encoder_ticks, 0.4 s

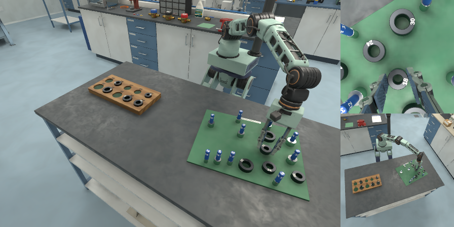R joints -42 64 5 41 -12 68 43, 579 476 53, 18 1 -98, 7 -100 0, 39. Torso joints 335. Base. Camera 1169 498 617, -57 -50 -65, -66 75 -1
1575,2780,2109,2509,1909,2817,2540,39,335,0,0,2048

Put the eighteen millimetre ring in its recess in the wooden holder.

1621,2657,2113,2621,1918,2824,2502,29,335,0,0,2048
